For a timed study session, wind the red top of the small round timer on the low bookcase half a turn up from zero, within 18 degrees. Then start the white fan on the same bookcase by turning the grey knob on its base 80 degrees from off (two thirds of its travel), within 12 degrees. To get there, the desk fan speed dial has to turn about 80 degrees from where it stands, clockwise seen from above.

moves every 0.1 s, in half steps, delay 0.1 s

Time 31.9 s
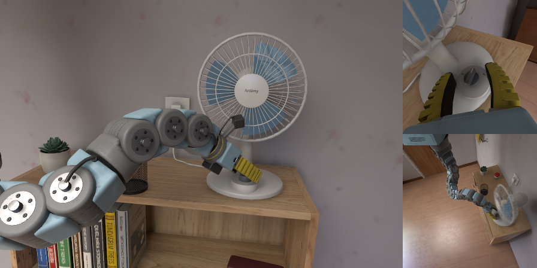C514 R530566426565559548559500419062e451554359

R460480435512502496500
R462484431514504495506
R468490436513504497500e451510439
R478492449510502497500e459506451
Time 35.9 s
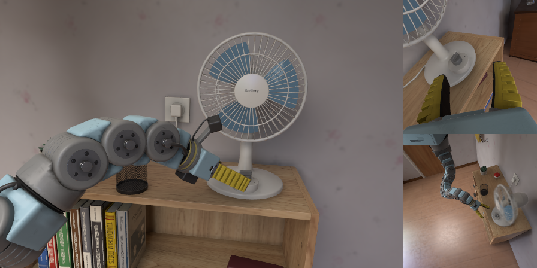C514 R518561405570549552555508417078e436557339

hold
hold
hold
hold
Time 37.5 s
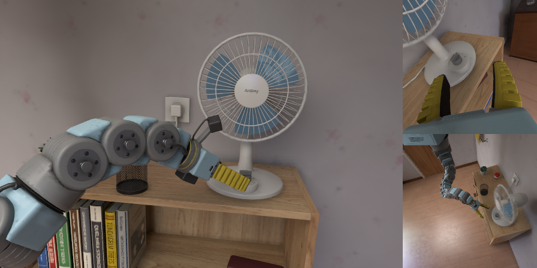C514 R518561405570549552555509417078e436557339

hold
hold
hold
hold
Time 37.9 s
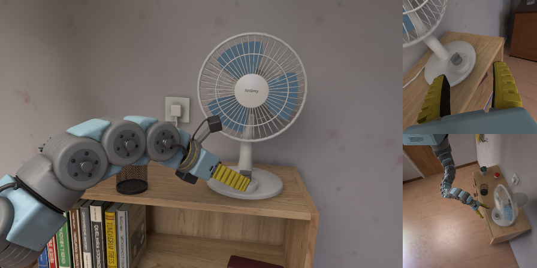C514 R518561405570549552555509417078e436557339

hold
hold
hold
hold
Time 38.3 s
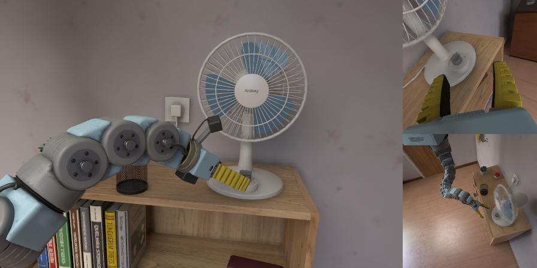C514 R518561405570549552555509417078e436557339

done
